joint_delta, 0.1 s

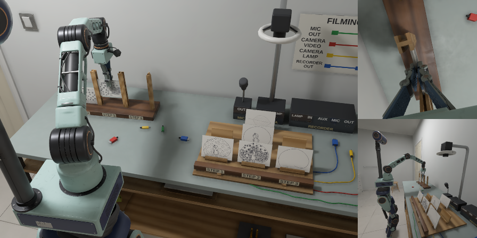R joints -14 52 -3 60 2 69 103, 658 138 158, 0 -1 -100, -100 3 0, 4. Torso joints 422. Base. Camera -681 -492 1021, 77 18 -61, 18 -98 -5

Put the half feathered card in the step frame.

R503524505521497454499496 B500500500
